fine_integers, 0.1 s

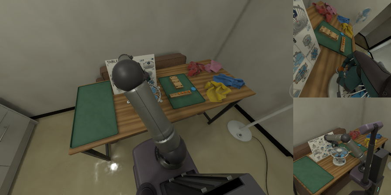R 568 -23 166, -1 -3 -100, -27 -96 4, 3, tips 18 33 106, 18 58 108, 7 45 63, -10 43 56, -22 42 51. Base. Camera 13 132 708, 59 -18 -79, -30 -95 0
56809,-2323,16581,30768,-4273,-36,338,1845,3344,10624,1822,5825,10837,666,4537,6326,-1018,4308,5634,-2203,4178,5102,0,0,0

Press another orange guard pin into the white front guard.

56835,-2289,16144,30773,-4274,-96,0,2115,5682,9113,2373,3504,9152,668,4545,6327,-1028,4308,5696,-2166,4187,5111,3,11,2
